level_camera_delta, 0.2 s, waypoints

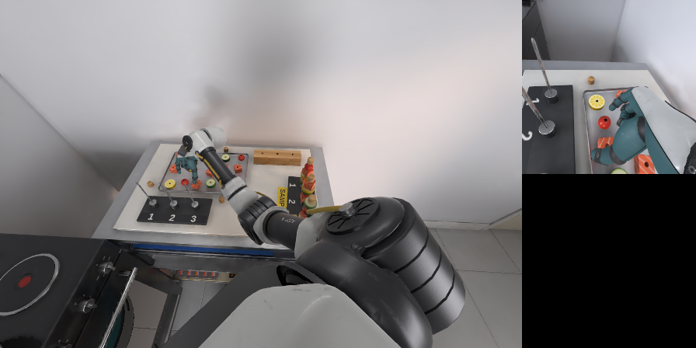R -292 597 481, -21 92 -33, -82 2 57, 49, tips 15 3 124, 15 90 125, 7 44 73, -10 40 65, -22 40 58. Base. Head -43 50. Camera 689, 0 77 63, 100 0 0

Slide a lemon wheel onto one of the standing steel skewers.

R528506553501519501501t500499500i500500500m500500501r500500501l501500501 B500500500
